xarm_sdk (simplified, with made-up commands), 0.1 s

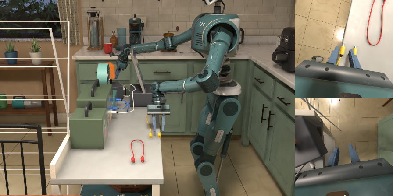R 638 -392 910, 41 -10 -91, 17 -97 18, 30. L 361 382 838, 0 47 -88, 100 1 0, 32. Base. Camera 417 1870 1494, 0 -95 -31, -100 0 0
right.set_servo_cartesian([638.3, -392.1, 909.7, 168.8, -22.2, 14.3])
right.set_gripper_position(236)
left.set_servo_cartesian([360.6, 381.6, 838.0, -179.9, -28.1, 90.3])
left.set_gripper_position(245)
base.move(0.0, 0.0, 0.0)

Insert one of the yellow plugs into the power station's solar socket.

left.set_servo_cartesian([360.6, 381.6, 836.0, -179.9, -28.1, 90.3])
base.move(0.1, 0.0, 0.0)
